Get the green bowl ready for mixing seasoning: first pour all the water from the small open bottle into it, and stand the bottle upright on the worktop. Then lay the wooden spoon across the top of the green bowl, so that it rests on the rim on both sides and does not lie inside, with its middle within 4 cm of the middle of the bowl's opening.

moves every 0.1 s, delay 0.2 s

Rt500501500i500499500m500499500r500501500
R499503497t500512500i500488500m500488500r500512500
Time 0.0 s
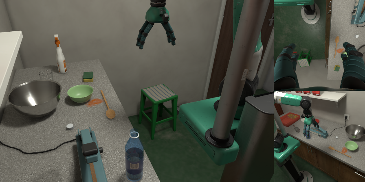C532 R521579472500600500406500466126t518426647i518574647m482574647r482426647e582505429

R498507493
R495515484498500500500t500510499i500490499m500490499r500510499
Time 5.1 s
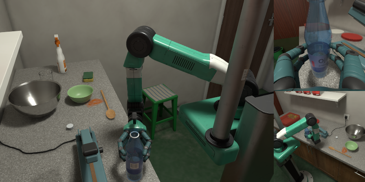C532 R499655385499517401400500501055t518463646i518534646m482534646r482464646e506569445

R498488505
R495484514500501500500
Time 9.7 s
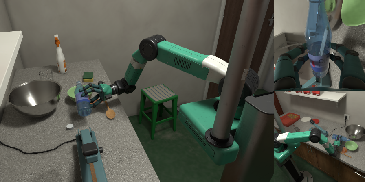C532 R433654476413503451494599516055t518463646i518534646m482534646r482464646e519588482

R500498500495500498500
R500498500495500498500
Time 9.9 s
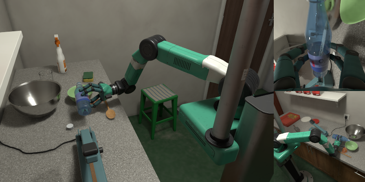C532 R433653476413502451496599511055t518463646i518534646m482534646r482464646e519588482

R500498501495500499500
R500497500495500499500
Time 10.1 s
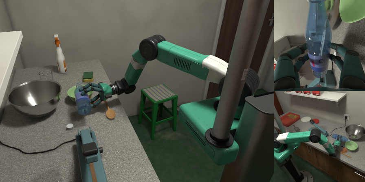C532 R433653476413501451497600508054t518464646i518534646m482534646r482464646e519588482

R500498501495500498500
R500497500496500498500
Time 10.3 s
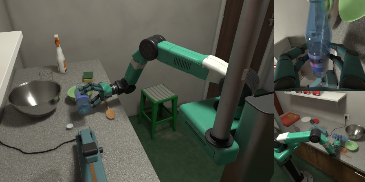C532 R433652476413501451498600505054t518464646i518534646m482534646r482464646e519588482

R500497501496500498500
R500496500495500499500
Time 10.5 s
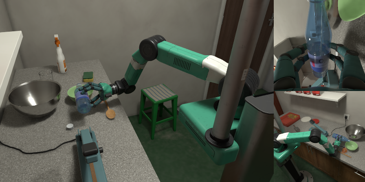C532 R433652476413500451499600501054t518464646i518534646m482534646r482464646e519588482

R500496501495500499500
R500497501495500499500
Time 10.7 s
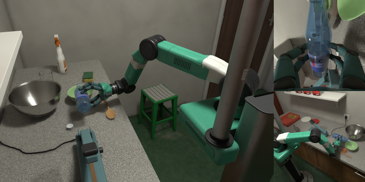C532 R433652476413500451501600499054t518464646i518534646m482534646r482464646e519588482

R500497501495500498500
R500497501495500498500
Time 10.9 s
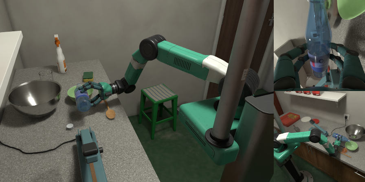C532 R433651477413499451501600495054t518464646i518534646m482534646r482464646e519588482

R500496501495500498500
R499496501496500498500
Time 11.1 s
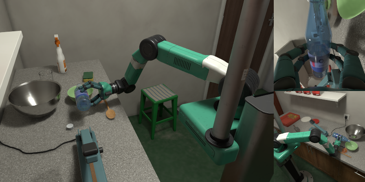C532 R433650477413498451503600492054t518464646i518534646m482534646r482464646e519588482

R499496501496500499500
R499497501496500499500
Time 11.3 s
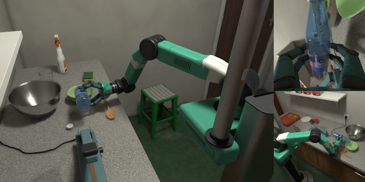C532 R433650477413498451504599489054t518464646i518534646m482534646r482464646e519588482

R500497501495500499500
R500496502495500498500
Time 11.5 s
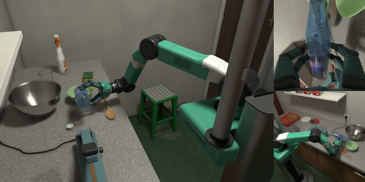C532 R433649477413498451505599486054t518464646i518534646m482534646r482464646e519587482

R500495502495500498500
R500495502495500498500
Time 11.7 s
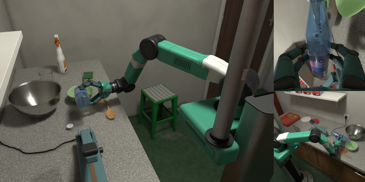C532 R433649477413497451506598483054t518464646i518534646m482534646r482464646e519587482

R499495501496500499500
R499495502496500499500
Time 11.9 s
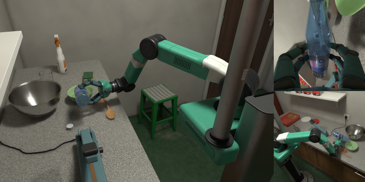C532 R433648478413497451507598480054t518464646i518534646m482534646r482464646e520587482

R499495502496500498500
R499496503495500498500
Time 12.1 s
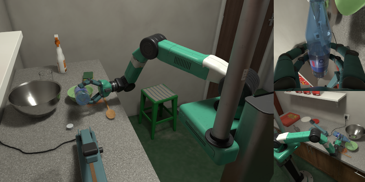C532 R433647478413496451508597477054t518464646i518534646m482534646r482464646e520587482

R499496503495500498500
R499496503495500499500
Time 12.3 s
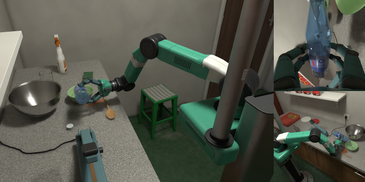C532 R432646479413495451509596474054t518464646i518534646m482534646r482464646e520586482

R499496503495500499500
R499496503495500498500
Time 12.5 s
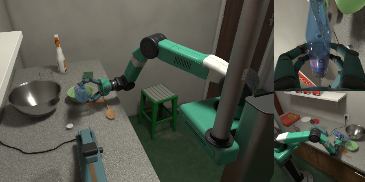C532 R432645479413495452511595471054t518464646i518534646m482534646r482464646e520586482

R499496504495500498500
R498495504494500498500
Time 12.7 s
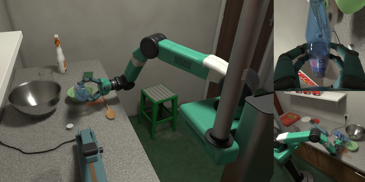C532 R432644480413494452511594468054t518464646i518534646m482534646r482464646e520586482

R498494505493500498500
R498494505492500497500
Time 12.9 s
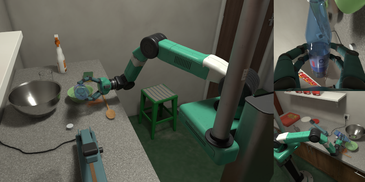C532 R432644480413494452513593465054t518464646i518534646m482534646r482464646e520586483

R498493507492500497500
R498493507492500497500
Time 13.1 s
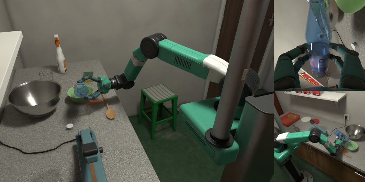C532 R431643481412493452514591461054t518464646i518534646m482534646r482464646e520586483

R498493506493500498500
R499496504495500498500
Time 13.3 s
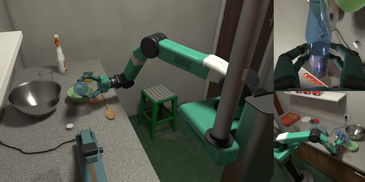C532 R431641482412492453516588456054t518464646i518534646m482534646r482464646e521586483

R499498502
hold
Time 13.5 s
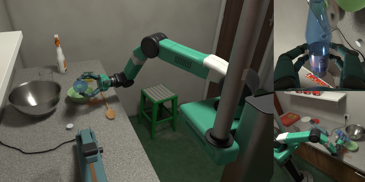C532 R430640484412491453518586452054t518464646i518534646m482534646r482464646e521586483

hold
hold
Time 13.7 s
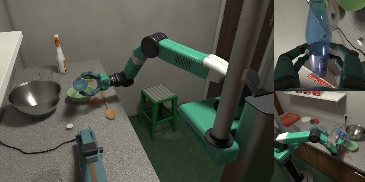C532 R430640484412491453518584450054t518464646i518534646m482534646r482464646e521586483

hold
hold
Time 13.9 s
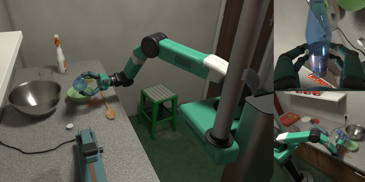C532 R430640484412491453518584450054t518464646i518534646m482534646r482464646e521586483

hold
hold
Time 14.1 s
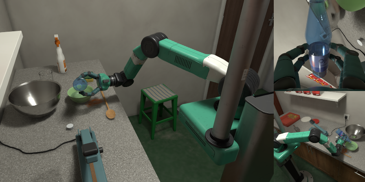C532 R430640484412491453518584450054t518464646i518534646m482534646r482464646e521586483

hold
hold
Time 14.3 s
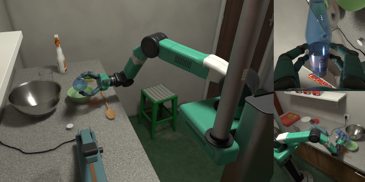C532 R430640484412491453518584450054t518464646i518534646m482534646r482464646e521586483

hold
hold
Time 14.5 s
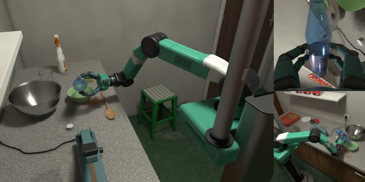C532 R430640484412491453518584450054t518464646i518534646m482534646r482464646e521586483

hold
hold
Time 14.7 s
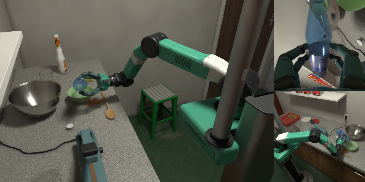C532 R430640484412491453518584450054t518464646i518534646m482534646r482464646e521586483

hold
hold
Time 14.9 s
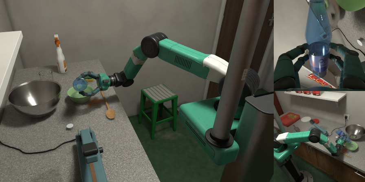C532 R430640484412491453518584450054t518464646i518534646m482534646r482464646e521586483

hold
hold
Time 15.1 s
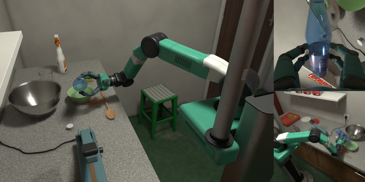C532 R430640484412491453518584450054t518464646i518534646m482534646r482464646e521586483

R505499495
R511497490501500501500
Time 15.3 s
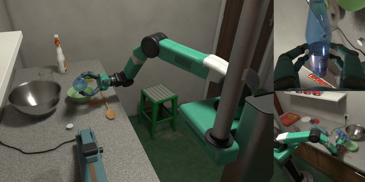C532 R430640484412491453518584450054t518464646i518534646m482534646r482464646e521586483

R522495480506500502500
R530494472511500504500
